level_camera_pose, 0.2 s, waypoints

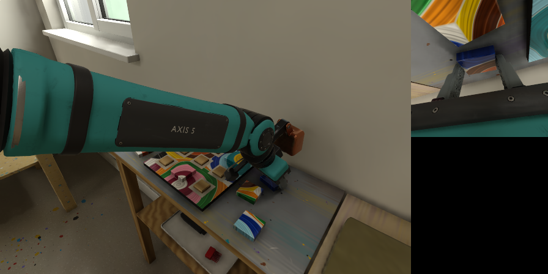R 185 431 446, 45 85 29, -55 0 84, 54. Camera 448, 0 55 83, 100 0 0
R546608361545585529445500584054

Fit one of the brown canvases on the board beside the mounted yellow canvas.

R546608361545585529445500584043
